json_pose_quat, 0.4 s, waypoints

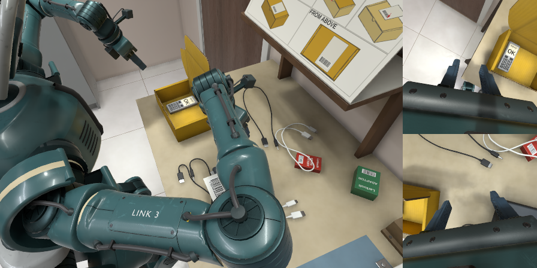R 455 -163 105, 36 11 -93, 23 -97 -3, 78. L 373 240 140, 42 2 -91, 6 -100 0, 40. Base. Camera 160 -525 624, 32 58 -75, 83 -56 -8
{"right": {"position": [0.455, -0.163, 0.105], "rotation": [0.035, -0.975, -0.113, -0.189], "gripper": 0.078}, "left": {"position": [0.373, 0.240, 0.140], "rotation": [0.006, -0.976, -0.028, -0.218], "gripper": 0.040}, "base": [0.000, 0.000, 0.000]}

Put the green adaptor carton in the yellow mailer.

{"right": {"position": [0.532, -0.307, 0.106], "rotation": [0.050, -0.954, -0.196, -0.220]}, "left": {"position": [0.373, 0.240, 0.139]}}
